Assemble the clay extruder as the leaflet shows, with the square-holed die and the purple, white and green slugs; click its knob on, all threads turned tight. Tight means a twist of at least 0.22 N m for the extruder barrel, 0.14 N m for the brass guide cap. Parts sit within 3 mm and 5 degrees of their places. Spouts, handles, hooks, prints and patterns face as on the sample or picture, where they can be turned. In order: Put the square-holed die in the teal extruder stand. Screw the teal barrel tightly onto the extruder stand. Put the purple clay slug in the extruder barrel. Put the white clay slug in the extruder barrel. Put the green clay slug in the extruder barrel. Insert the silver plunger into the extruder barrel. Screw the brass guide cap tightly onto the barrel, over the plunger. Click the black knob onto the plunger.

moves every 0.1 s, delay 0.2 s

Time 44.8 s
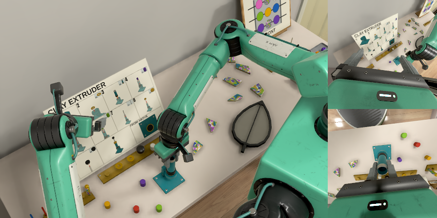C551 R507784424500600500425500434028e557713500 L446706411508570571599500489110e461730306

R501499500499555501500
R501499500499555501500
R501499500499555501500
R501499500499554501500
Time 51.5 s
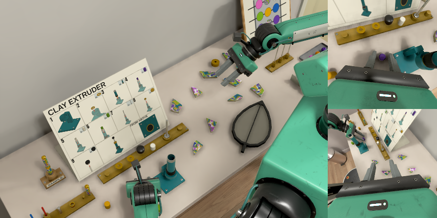C551 R549751489433571477467500595041e677698515 L481810423491573567599500513036e501774294

hold
L500499499
hold
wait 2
L501493499
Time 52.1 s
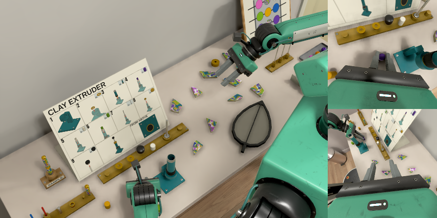C551 R549751489433571477467500595041e677698515 L481810423491573567599500513019e501774294

L501485499
L503472500500502500500
L505461500500504500500
L508453500500505500500
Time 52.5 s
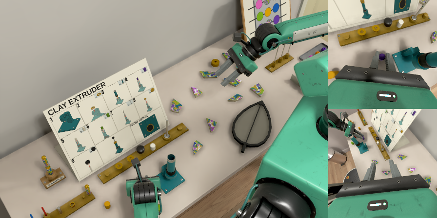C551 R549751489433571477467500595041e677698515 L481806423491574567599500513019e500774294

L510449500500506500500
L512447501501506500500
L513448501501506500500
L513452500500506500500
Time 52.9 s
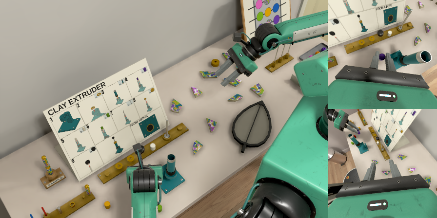C551 R549751489433571477467500595041e677698515 L485785423496574568600500505019e493769296

L512459500500505500500
L510470500500503499500
L508482500500502499500
hold
